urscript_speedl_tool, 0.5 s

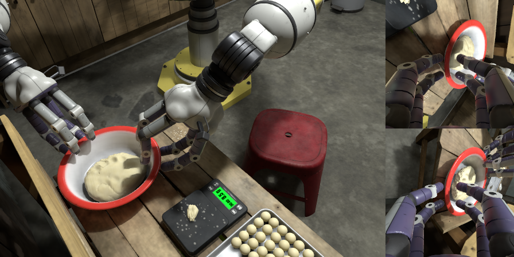R -370 631 567, 54 77 -35, 64 -64 -43, 35, tips 29 -30 235, 29 31 235, -29 31 235, -29 -31 235. L -137 632 512, -63 76 -15, -76 -64 -8, 37, tips 29 31 234, 29 -31 235, -29 -31 235, -29 31 235. Camera 1171, -4 72 69, 100 6 0

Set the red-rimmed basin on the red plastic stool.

speedl(in_tool([0.000, 0.001, 0.019, 0.00, 0.00, 0.00]), a=5) # right
rq_move(244) # right
set_thumb([0.000, 0.023, -0.004]) # right
set_index([0.000, -0.025, -0.004]) # right
set_middle([0.000, -0.025, -0.004]) # right
set_ring([0.000, 0.025, -0.004]) # right
speedl(in_tool([0.000, 0.001, 0.017, 0.00, 0.00, 0.00]), a=5) # left
rq_move(246) # left
set_thumb([0.000, -0.018, -0.002]) # left
set_index([0.000, 0.022, -0.004]) # left
set_middle([0.000, 0.022, -0.004]) # left
set_ring([0.000, -0.023, -0.004]) # left
